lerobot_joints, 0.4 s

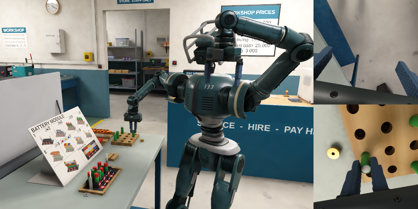R joints 78 123 -107 128 -103 64 -27, 167 -488 64, -1 -1 -100, 56 -83 0, 17. L joints -8 138 44 99 -36 104 -141, 330 255 494, 0 0 -100, 0 100 0, 110. Torso joints 455. Base. Camera 1078 711 610, -67 -71 -23, -73 68 1
{"right_j1.pos": 77.5, "right_j2.pos": 123.0, "right_j3.pos": -107.2, "right_j4.pos": 128.0, "right_j5.pos": -102.7, "right_j6.pos": 64.5, "right_j7.pos": -27.4, "right_grip.pos": 15, "left_j1.pos": -8.1, "left_j2.pos": 138.1, "left_j3.pos": 43.6, "left_j4.pos": 98.8, "left_j5.pos": -36.4, "left_j6.pos": 103.7, "left_j7.pos": -141.1, "left_grip.pos": 100, "t1.pos": 454.7, "forward.pos": 0.0, "left.pos": 0.0, "turn_left.pos": 0.0}

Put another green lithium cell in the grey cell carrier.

{"right_j1.pos": 79.5, "right_j2.pos": 125.0, "right_j3.pos": -102.7, "right_j4.pos": 130.0, "right_j5.pos": -99.7, "right_j6.pos": 70.2, "right_j7.pos": -28.3, "right_grip.pos": 0, "left_j1.pos": -8.2, "left_j2.pos": 138.0, "left_j3.pos": 43.6, "left_j4.pos": 98.9, "left_j5.pos": -36.4, "left_j6.pos": 103.6, "left_j7.pos": -141.1, "left_grip.pos": 100, "t1.pos": 455.2, "forward.pos": -0.2, "left.pos": 0.0, "turn_left.pos": 0.0}
